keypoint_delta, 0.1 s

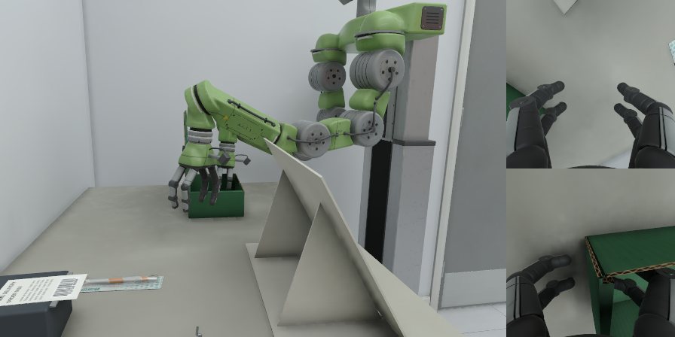R -107 354 1314, -9 98 -17, 10 -16 -98, 48, tips 18 -33 132, 18 31 131, -18 32 131, -18 -31 131. L -142 264 888, -10 99 -2, -54 -7 -84, 78, tips 18 47 147, 18 -47 147, -18 -46 147, -18 47 147. Base. Camera 364, 0 20 98, 100 -1 0

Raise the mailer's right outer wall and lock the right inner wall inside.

R498466496496499499498503508t500501500i500500500m500500500r500500499 L500500500503500504498500496t500499500i500500500m500500500r500500500 B500500500
